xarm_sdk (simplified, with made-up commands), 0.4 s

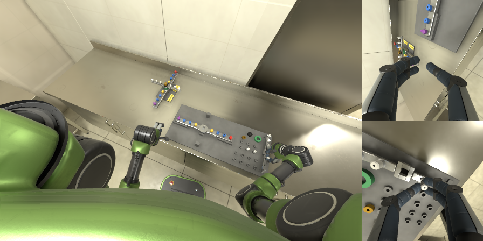R 425 -485 72, -10 -4 -99, -92 -38 10, 4, tips 0 -11 145, 12 10 146, -12 10 146. L 394 219 212, 77 0 -64, -64 0 -77, 13, tips 0 16 145, 12 -14 146, -12 -14 146. Base. Camera 95 15 941, 46 12 -88, 24 -97 0
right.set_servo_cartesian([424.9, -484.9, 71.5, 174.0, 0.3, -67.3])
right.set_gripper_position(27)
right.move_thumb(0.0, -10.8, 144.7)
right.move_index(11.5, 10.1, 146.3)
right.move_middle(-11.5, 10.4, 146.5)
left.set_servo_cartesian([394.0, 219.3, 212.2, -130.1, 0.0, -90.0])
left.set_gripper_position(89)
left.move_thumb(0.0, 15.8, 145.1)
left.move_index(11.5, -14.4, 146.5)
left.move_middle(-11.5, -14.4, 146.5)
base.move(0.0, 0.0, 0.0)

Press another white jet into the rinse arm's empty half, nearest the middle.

right.set_servo_cartesian([425.1, -484.5, 59.5, 173.9, 0.3, -67.3])
right.set_gripper_position(0)
right.move_thumb(0.0, -8.8, 143.7)
right.move_index(11.5, 9.1, 145.3)
right.move_middle(-11.5, 8.4, 145.5)
left.set_gripper_position(90)
left.move_thumb(0.0, 16.1, 145.1)
left.move_index(11.5, -14.8, 146.6)
left.move_middle(-11.5, -14.8, 146.6)
